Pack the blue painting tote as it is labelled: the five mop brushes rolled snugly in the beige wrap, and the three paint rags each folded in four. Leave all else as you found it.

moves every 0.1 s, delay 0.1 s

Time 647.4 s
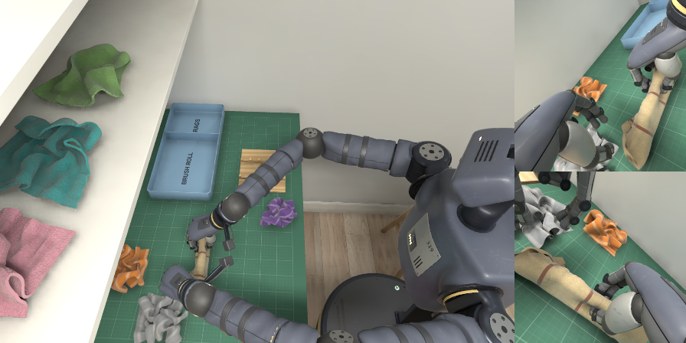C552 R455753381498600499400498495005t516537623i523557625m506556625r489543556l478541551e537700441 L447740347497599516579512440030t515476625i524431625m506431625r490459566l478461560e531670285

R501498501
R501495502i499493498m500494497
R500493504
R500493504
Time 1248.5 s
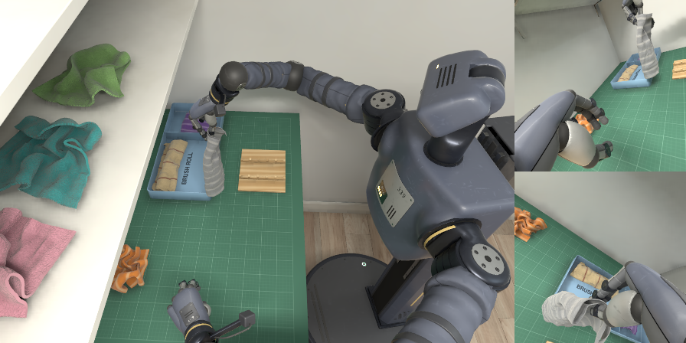C552 R460690440510600498402510515000t514539625i525549625m508551626r490543556l478541551e525677492 L461717329499589545559537428024t514473624i524434625m507434625r490460566l478460559e541652263

R512500524500504499500 L494500524500505501500 B502500524
R512500524500505499500 L493500524500505501500 B502500524
R512500524500505500500 L493500525500505500500 B502500525
R513500525500505500500 L494500525501504500500 B502500525
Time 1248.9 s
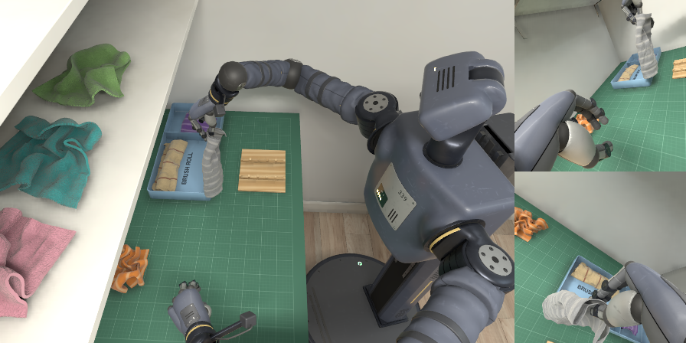C552 R460690439510599498402510515000t514539625i525549625m508551626r490543556l478541551e524676493 L461717328498589545559537428024t514473624i524434625m507434625r490460566l478460559e542653264

R513499525500505500500 L494500525501504500500 B502500525
R513499525500505500500 L494499524500505500500 B502500524
R512499525500505500500 L494499525500505500500 B502500524
R512500525500505499500 L493500525500505500500 B502500524
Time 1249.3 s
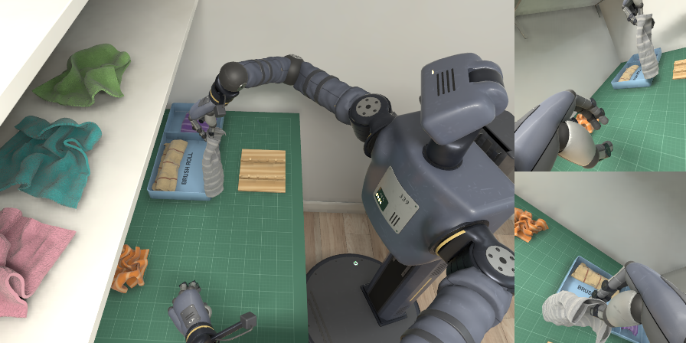C552 R460690439510600498402510515000t514539625i525549625m508551626r490543556l478541551e524673495 L461717328499589546559538428024t514473624i524434625m507434625r490460566l478460559e544654266

R512500524500504500500 L493500525500505500500 B502500523
R512500524500504500500 L494500524500504500500 B502500523
R512500524500505500500 L494500524500504500500 B502500522
R512499523500505500500 L494500523500504501500 B502500522
